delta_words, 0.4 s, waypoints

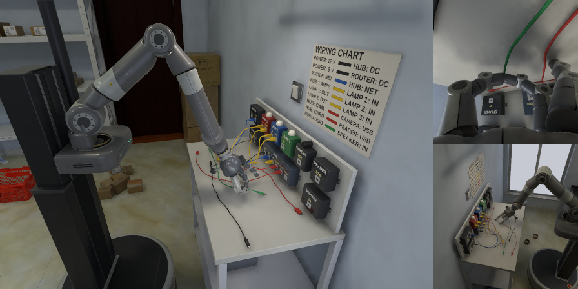R 127 636 840, 52 85 -10, 26 -4 96, 0, tips 0 -13 158, 30 94 176, 0 4 161, -30 94 176. Camera 671, 0 45 89, 100 1 0

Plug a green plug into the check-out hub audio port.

R left 6 down 5 near 9 cw 16t500516490i500500500m500476482
